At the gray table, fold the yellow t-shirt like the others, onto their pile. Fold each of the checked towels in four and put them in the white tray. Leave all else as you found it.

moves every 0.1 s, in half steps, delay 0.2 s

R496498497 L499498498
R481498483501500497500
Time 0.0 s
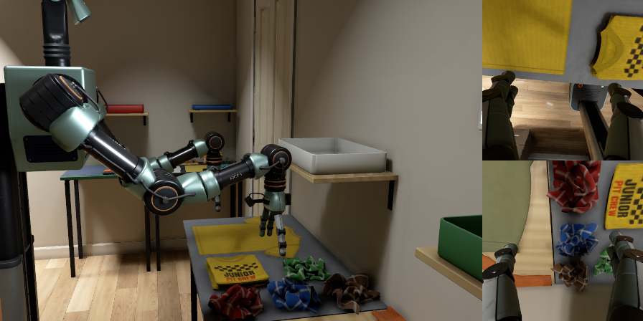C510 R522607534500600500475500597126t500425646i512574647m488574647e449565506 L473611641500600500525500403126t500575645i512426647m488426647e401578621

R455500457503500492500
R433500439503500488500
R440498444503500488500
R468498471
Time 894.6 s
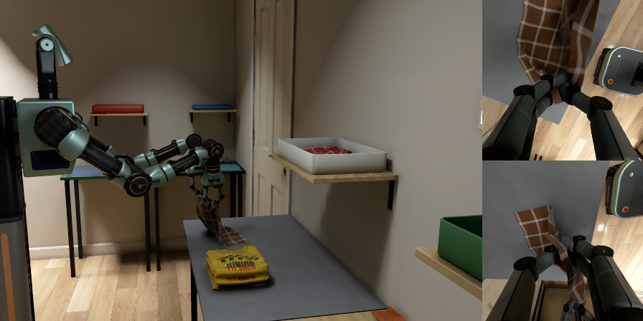C510 R472620662500599514403503474000t500498645i512504646m488503647e406584614 L455620702513597479416500445000t500500643i512496647m488496647e374585691

hold
hold
hold
hold
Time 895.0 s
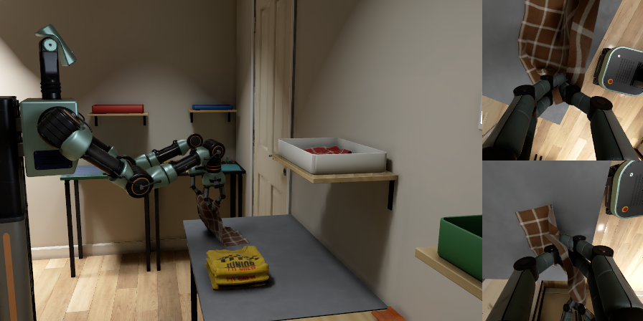C510 R472619662500599514403504474000t500498645i512504646m488503647e406584615 L455620702513597479416500445000t500500643i512496647m488496647e374586691

hold
hold
hold
hold
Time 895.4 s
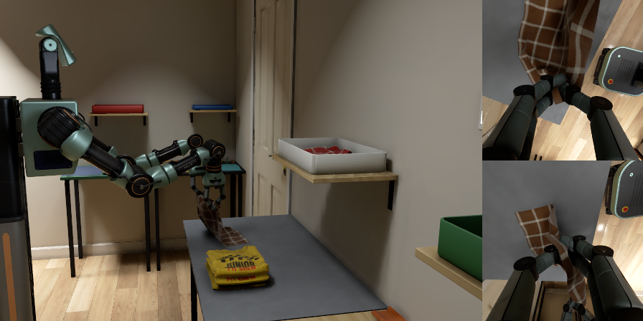C510 R472620662500599514403503474000t500498645i512504646m488503647e406584615 L455620702513597479416500445000t500500643i512496647m488496647e374586691

hold
hold
R500498500 L502498499 B499500500
R505498502 L505498502 B497500500
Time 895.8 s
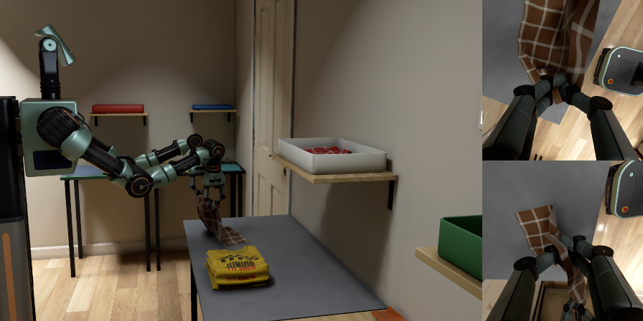C510 R472620662500599514403503474000t500498645i512504646m488503647e406584615 L455620702513597479416500445000t500500643i512496647m488496647e374586691

R510498502 L509496505 B494500500
R513496505 L512496506 B491500500
R514496507 L516496506 B488500500
R518496509 L519498508 B487500500
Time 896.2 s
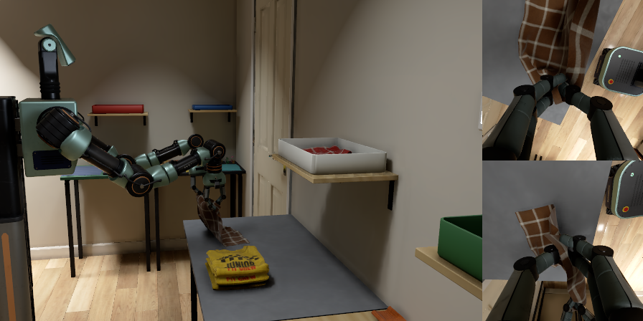C510 R472620662500599514403503474000t500498645i512504646m488503647e406583614 L455620702513597479416499445000t500500643i512496647m488496647e374584691

R522498509 L523496511 B486500500
R527498511 L526498512 B485500500
R527498511 L526498512 B484500500
R525496510 L526496512 B484500500
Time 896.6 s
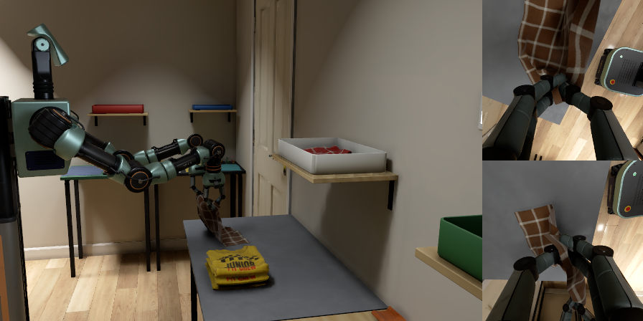C510 R472620662500599514403503474000t500498645i512504646m488503647e406578612 L455620702513597479416499445000t500500643i512496647m488496647e373579691

R524496509 L523496511 B485500500
R522498509 L522496509 B486500500
R522498509 L521498508 B487500500
R519498508 L519498507 B488500500
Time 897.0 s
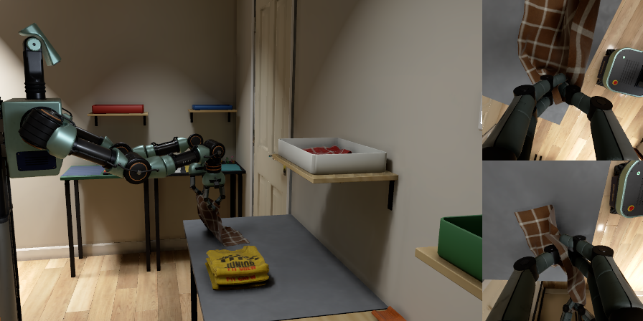C510 R472620662499599514403503474000t500498645i512504646m488503647e405570610 L455620702513597479416499445000t500500643i512496647m488496647e371571692

R513496505 L514498507 B490500500
R508496503 L509496505 B493500500
R503496501 L504496503 B496500500
hold
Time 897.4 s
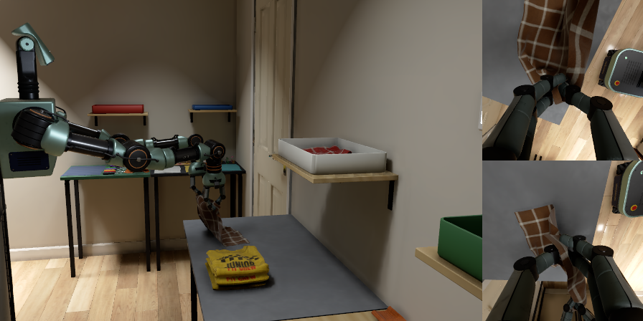C510 R472620662499599514403503474000t500498645i512504646m488503647e406559609 L455620702513597479416499445000t500500643i512496647m488496647e370562693

hold
hold
hold
hold
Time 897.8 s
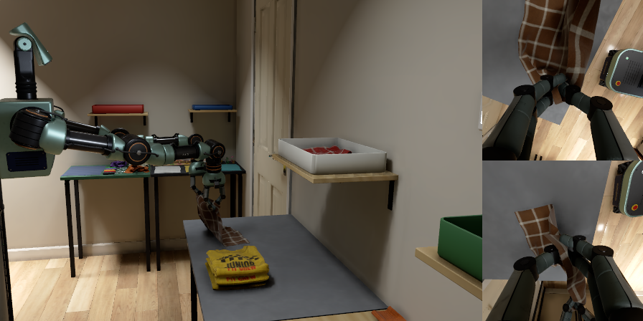C510 R472620662500599514403503474000t500498645i512504646m488503647e406555609 L455620702513597479416500445000t500500643i512496647m488496647e370557693

hold
R482508491 L481506493
R472518487 L470518488
R465526481 L464526484
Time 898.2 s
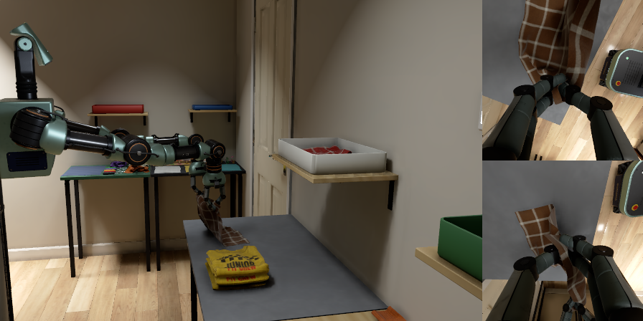C510 R472620662500599514403503474000t500498645i512504646m488503647e406555609 L455620702513597479416500445000t500500643i512496647m488496647e370558693

R467522482 L466522485
R468524484 L467522487
R470526488 L469524486501500502500
R470526488 L470526488
